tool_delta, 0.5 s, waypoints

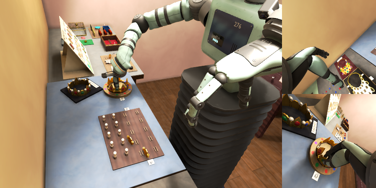R -92 590 828, 3 100 -5, -22 6 97, 0, tips 13 31 105, 20 46 105, 5 43 105. L 128 189 218, 0 100 0, 94 0 35, 81, tips 13 10 103, 18 -89 104, 3 -90 105. Base. Camera 651, 3 61 79, 100 -6 0

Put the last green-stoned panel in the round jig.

R499505509500500500499t499507498i500498500m499496498 L500500500 B500500500
